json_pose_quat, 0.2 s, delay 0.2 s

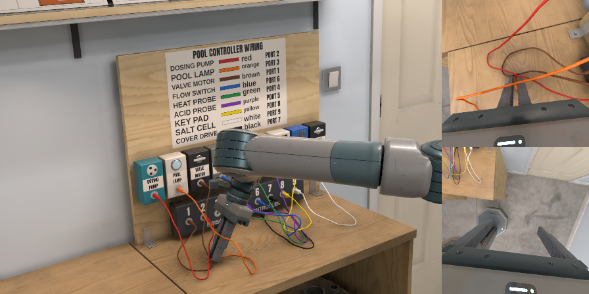R 424 -377 560, 0 0 -100, 0 -100 0, 128. L 652 449 18, 4 45 -89, 100 -9 0, 10. Base. Camera -643 1184 783, 82 -49 -29, -53 -85 -5
{"right": {"position": [0.424, -0.377, 0.560], "rotation": [0.001, -1.000, 0.001, 0.001], "gripper": 0.128}, "left": {"position": [0.652, 0.449, 0.018], "rotation": [0.158, -0.716, -0.657, -0.172], "gripper": 0.010}, "base": [0.000, 0.000, 0.000]}

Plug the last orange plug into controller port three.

{"left": {"position": [0.648, 0.415, 0.019], "rotation": [0.155, -0.728, -0.644, -0.175], "gripper": 0.000}}
